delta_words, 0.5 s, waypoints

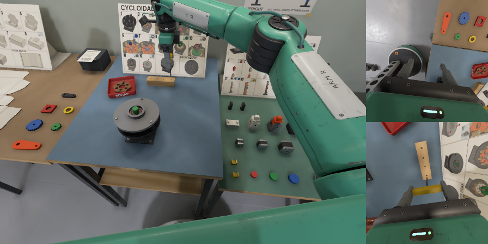R -55 358 635, 1 100 2, 10 -2 99, 71. L -439 249 212, 0 100 0, 13 0 99, 70. Base. Camera 485, 0 77 64, 100 0 0

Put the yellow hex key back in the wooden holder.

R down 13 near 1 tipaway 0 close 10 L down 1 tipaway 0 B500500500
